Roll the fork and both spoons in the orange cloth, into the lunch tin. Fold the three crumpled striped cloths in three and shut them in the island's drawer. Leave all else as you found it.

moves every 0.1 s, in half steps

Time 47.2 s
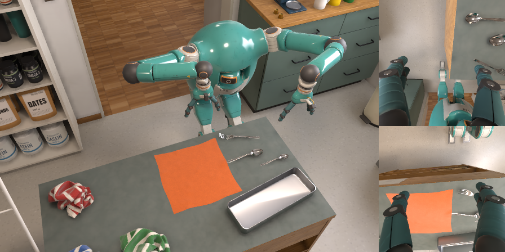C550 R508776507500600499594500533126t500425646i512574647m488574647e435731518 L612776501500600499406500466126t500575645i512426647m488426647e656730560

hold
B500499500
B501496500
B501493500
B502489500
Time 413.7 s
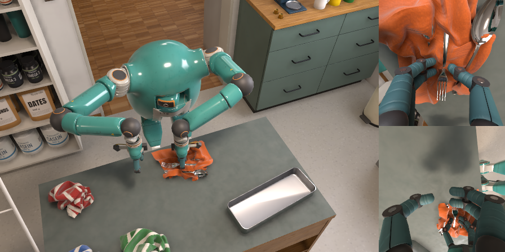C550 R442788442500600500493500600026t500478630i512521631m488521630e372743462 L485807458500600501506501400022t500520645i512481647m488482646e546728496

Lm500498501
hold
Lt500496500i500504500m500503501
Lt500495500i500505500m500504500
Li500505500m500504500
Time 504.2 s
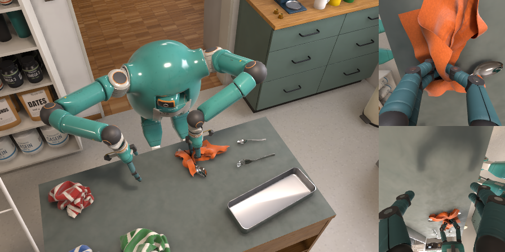C550 R439792443524597509471499596110t500436646i512563647m488562647e358745472 L499806469499600500532501405000t500512645i512496646m488495647e559720505

L497490496
L497490496
L497490494
L497488494
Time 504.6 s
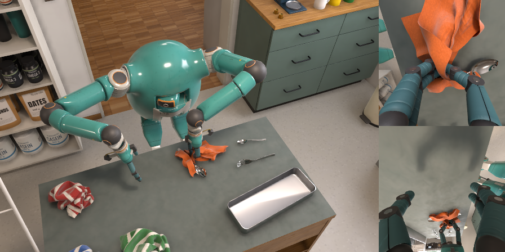C550 R439792443524597508471499596110t500436646i512563647m488562647e358745472 L499804468499600500532501405000t500512645i512496646m488495647e558719505

L497488494
L497490494
L495492495
L495490495
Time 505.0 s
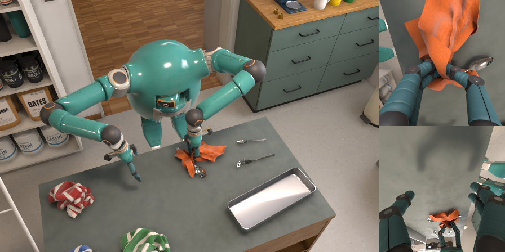C550 R439792443524597508471499596110t500436646i512563647m488562647e358745472 L498802467499600500532501405000t500512645i512496646m488495647e558719505

L495490495
L497490494
L497492496
L495492497
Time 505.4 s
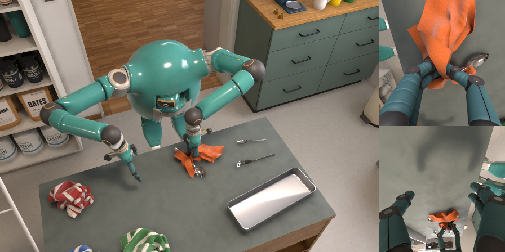C550 R439792443524597509471499596110t500436646i512563647m488562647e358745472 L497800466499600500532501405000t500512645i512496646m488495647e557718505

L493492495
L493492493
L493492493
L493492495
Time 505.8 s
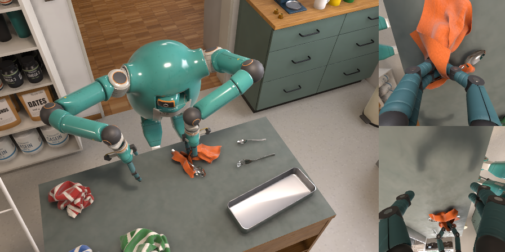C550 R439792443524597509471499596110t500436646i512563647m488562647e358745472 L496798465499600500533501405000t500512645i512496646m488495647e555718505

L495492495
L495492495
L493492495
L493492495
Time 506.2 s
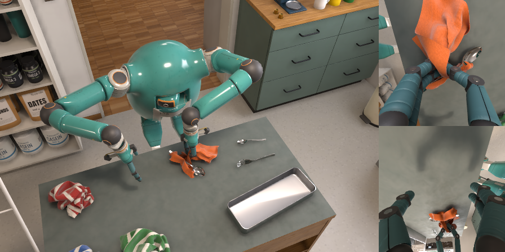C550 R439792443524597509471499596110t500436646i512563647m488562647e358745472 L494797464499600500532501405000t500512645i512496646m488496647e554717504

L493492495
L493492495
L493492495
L493492495
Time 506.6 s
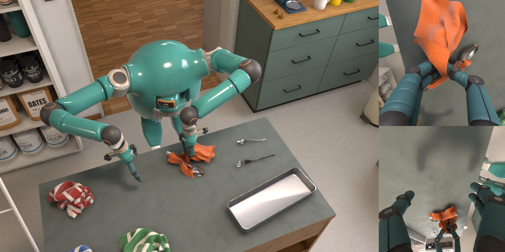C550 R439792443524597509471499596110t500436646i512563647m488562647e358745472 L493795463499600500532501405000t500512645i512496646m488496647e553717504

L493492495
L495490495
L495490495
L493490495
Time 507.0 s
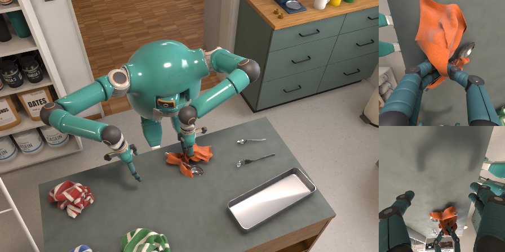C550 R439792443524597509471499596110t500436646i512563647m488562647e358745472 L492793461499600500532501405000t500512645i512496646m488496647e551717503

L493490497
L495490497
L495490497
L495488497
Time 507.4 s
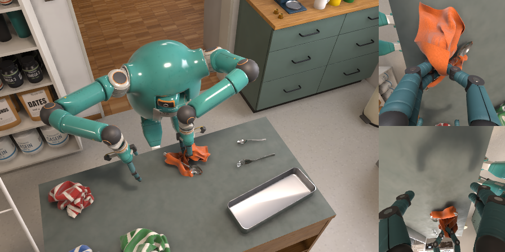C550 R439792443524597509471499596110t500436646i512563647m488562647e358745472 L490791461499600500533501405000t500512645i512495647m488496647e550716503

L495488497
L495488497
L495486497t500470481
L497484496
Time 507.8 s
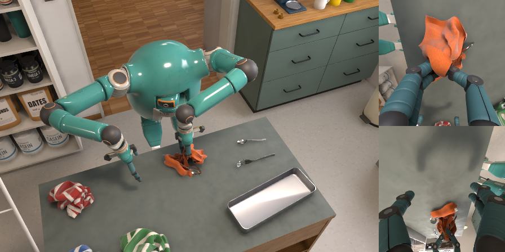C550 R439792442524597509471499596110t500436646i512563647m488562647e358745472 L489789460499600501532501405000t500509644i512498645m488497646e549716503

L498484498
L500500502
hold
hold
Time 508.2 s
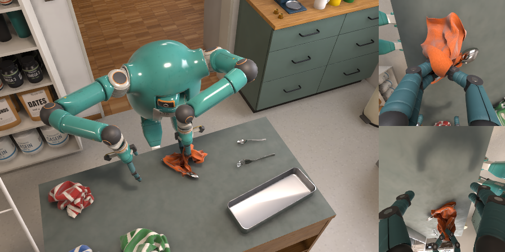C550 R439792442524597509471499596110t500436646i512563647m488562647e358745472 L489789460499600500532501405000t500508644i512498645m488497646e549716503

hold
hold
hold
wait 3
L500494500
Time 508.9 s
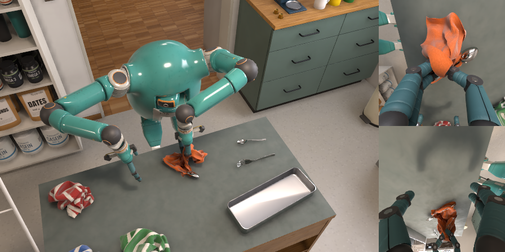C550 R439792442524597509471499596110t500436646i512563647m488562647e358745472 L489789460499600500532501405000t500508644i512498645m488497646e549716503

L498490498
L496490499
L496488499
L496486499
